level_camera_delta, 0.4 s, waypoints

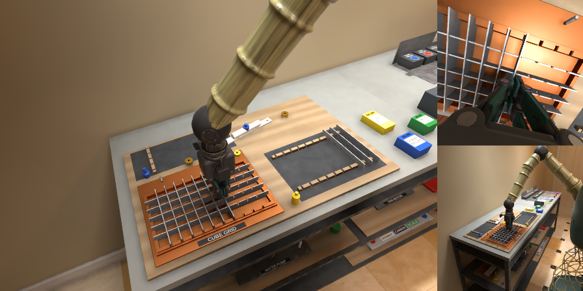R -49 582 448, -1 100 0, 92 1 38, 1. Base. Camera 1490, -6 68 73, 100 9 0

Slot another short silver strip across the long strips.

R500500499500500500510 B500500500
